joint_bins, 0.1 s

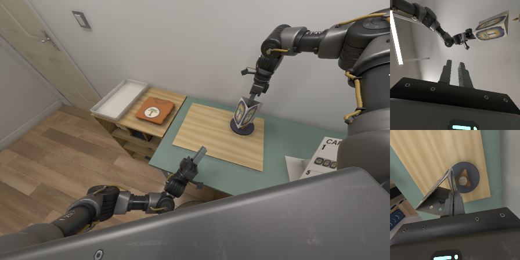R joints 108 41 -127 76 -69 27 73, 568 -407 213, -9 12 -99, 78 -61 -15, 1. L joints 31 11 -112 89 68 22 -89, 363 -104 183, 45 -71 55, 72 -8 -69, 18. Torso joints 782. Base. Camera 121 -15 688, 57 -12 -81, -21 -98 0

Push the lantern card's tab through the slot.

129 128 125 126 129 123 120 1 128 128 128 128 128 128 128 41 128 128 128 128
